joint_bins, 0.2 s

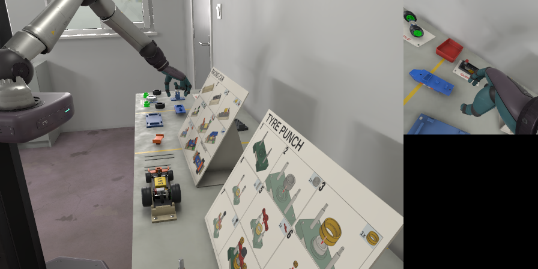R joints -64 53 0 75 -48 29 86, 398 575 120, -4 11 -99, 95 31 -1, 58, tips 15 11 125, 24 84 125, 7 83 125, -10 40 66, -21 39 60. Torso joints 713. Base. Camera 751 -864 482, -16 92 -35, 99 16 -3

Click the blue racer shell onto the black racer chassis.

125 144 134 97 134 142 120 153 128 128 128 128 128 128 128 128 128 128 128 128 128 128 128 128 128 128 128
